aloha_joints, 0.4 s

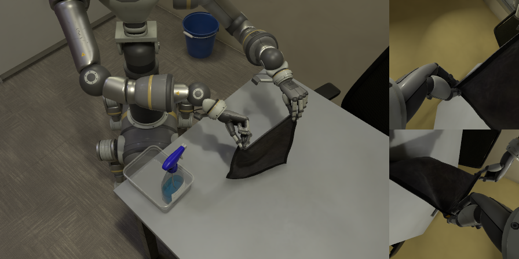R joints 61 -11 -85 74 8 -38 -26, 526 326 268, 90 21 -39, -28 95 -12, 0, tips 14 36 105, 21 44 106, 5 40 104, -8 36 47, -18 35 43. L joints -23 31 35 121 21 -37 20, 429 508 272, 54 23 -81, -75 -30 -59, 0, tips 13 -33 105, 22 -41 105, 5 -38 106, -8 -36 47, -18 -35 43. Torso joints 311. Camera 1089 126 1119, -59 6 -80, 7 100 2
[-0.409, 0.545, 0.618, 2.118, 0.375, -0.654, 0.354, 0.00, 0.013, -0.033, 0.105, 0.022, -0.041, 0.105, 0.005, -0.038, 0.106, -0.008, -0.036, 0.047, -0.018, -0.035, 0.043, 1.068, -0.189, -1.492, 1.298, 0.132, -0.656, -0.454, 0.00, 0.014, 0.036, 0.105, 0.021, 0.044, 0.106, 0.005, 0.040, 0.104, -0.008, 0.036, 0.047, -0.018, 0.035, 0.043, 0.311]

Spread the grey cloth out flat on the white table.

[-0.212, 0.647, 0.503, 1.924, 0.369, -0.651, 0.357, 0.00, 0.018, -0.070, 0.083, 0.013, -0.022, 0.095, 0.002, -0.021, 0.093, -0.008, -0.037, 0.047, -0.018, -0.035, 0.043, 1.132, -0.354, -1.524, 0.886, 0.114, -0.438, -0.393, 0.00, 0.018, 0.073, 0.082, 0.014, 0.023, 0.095, 0.003, 0.024, 0.094, -0.008, 0.036, 0.047, -0.018, 0.035, 0.043, 0.311]
